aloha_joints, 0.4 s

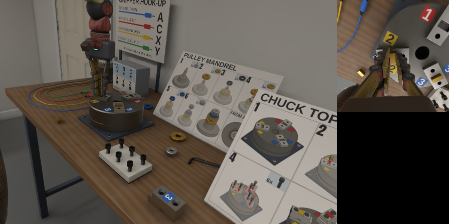R joints 20 9 34 99 0 39 -26, 510 -172 118, -1 0 -100, 12 -99 0, 11. Torso joints 253. Camera -149 -656 408, 87 28 -41, 35 -93 11
[0.344, 0.149, 0.586, 1.725, -0.006, 0.682, -0.459, 0.09, 0.253]

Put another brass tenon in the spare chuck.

[0.345, 0.152, 0.588, 1.724, -0.005, 0.679, -0.460, 0.00, 0.253]
